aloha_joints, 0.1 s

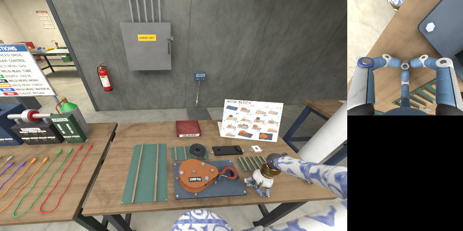R joints 86 53 51 112 -59 46 -16, 355 -312 -10, 1 0 -100, 96 28 1, 24, tips 0 -20 131, 16 12 132, -18 11 133. Torso joints 578. Base. Camera 27 150 745, 80 0 -60, -1 -100 0
[1.503, 0.919, 0.890, 1.960, -1.035, 0.799, -0.281, 0.17, 0.000, -0.020, 0.131, 0.016, 0.012, 0.132, -0.018, 0.011, 0.133, 0.578, 0.000, 0.000, 0.000]

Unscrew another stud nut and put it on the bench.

[1.506, 0.911, 0.896, 1.962, -1.025, 0.803, -0.280, 0.19, 0.000, -0.021, 0.132, 0.018, 0.011, 0.132, -0.018, 0.011, 0.133, 0.578, 0.000, 0.000, 0.000]
